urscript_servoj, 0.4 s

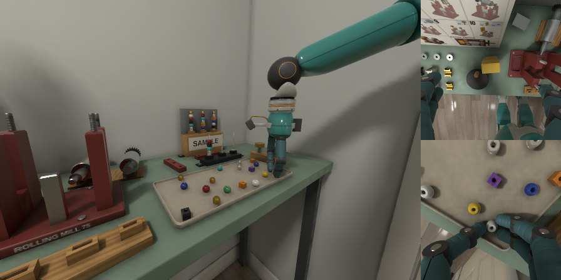R joints 119 113 -107 130 92 -69 91, 362 -393 801, 0 -1 -100, 63 -78 0, 13, tips 0 -16 145, 12 14 146, -12 15 147. L joints 151 73 -97 89 -60 101 -43, 509 225 1079, 0 0 -100, 0 -100 0, 126, tips 0 75 145, 12 -74 147, -12 -74 147. Torso joints 366. Base. Head -34 10. Camera 170 -52 943, 81 -55 -18, -56 -83 0
servoj([2.0769, 1.9797, -1.8697, 2.2746, 1.5986, -1.1999, 1.5886]) # right
rq_move(229) # right
set_thumb([0.000, -0.016, 0.145]) # right
set_index([0.012, 0.014, 0.146]) # right
set_middle([-0.012, 0.015, 0.147]) # right
servoj([2.6372, 1.2800, -1.6908, 1.5608, -1.0394, 1.7542, -0.7520]) # left
rq_move(0) # left
set_thumb([0.000, 0.075, 0.145]) # left
set_index([0.012, -0.074, 0.147]) # left
set_middle([-0.012, -0.074, 0.147]) # left
set_torso([0.366])
set_base([0.000, 0.000, 0.0000])
set_head([-0.5987, 0.1829])

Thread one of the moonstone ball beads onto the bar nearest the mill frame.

servoj([2.0744, 1.9779, -1.8712, 2.2728, 1.5969, -1.1963, 1.5891]) # right
rq_move(247) # right
set_thumb([0.000, -0.012, 0.145]) # right
set_index([0.012, 0.009, 0.146]) # right
set_middle([-0.012, 0.010, 0.147]) # right
servoj([2.6369, 1.2791, -1.6909, 1.5597, -1.0393, 1.7542, -0.7523]) # left
